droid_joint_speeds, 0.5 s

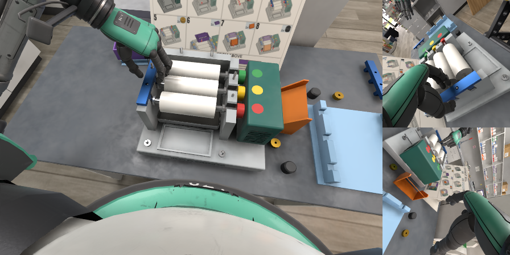R joints 109 108 -94 110 132 -66 -95, 403 -410 1061, 50 6 -86, 13 98 15, 96, tips 15 -13 123, 24 106 124, 7 107 125, -10 41 66, -21 38 61. L joints 32 50 -18 124 91 -92 -40, 369 156 984, 2 0 -100, 1 100 0, 33, tips 15 -22 124, 24 -71 125, 6 -71 125, -10 -40 66, -21 -39 59. Torso joints 267. Base. Head 9 60. Camera 106 10 1298, 41 8 -91, 15 -99 -2

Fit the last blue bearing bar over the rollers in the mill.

[-0.12, 0.08, -0.04, 0.10, -0.16, 0.49, 0.44, 0.02, 0.000, 0.013, 0.004, 0.000, -0.007, 0.002, 0.000, -0.004, 0.000, 0.000, 0.000, 0.000, 0.000, 0.002, 0.001, 0.09, 0.04, 0.13, -0.01, 0.11, -0.05, 0.01, 0.65, 0.000, 0.000, 0.000, 0.000, 0.000, 0.000, 0.000, 0.000, 0.000, 0.000, 0.000, 0.000, 0.000, 0.000, 0.000, 0.000, 0.000, 0.000, 0.000, 0.00, 0.00]
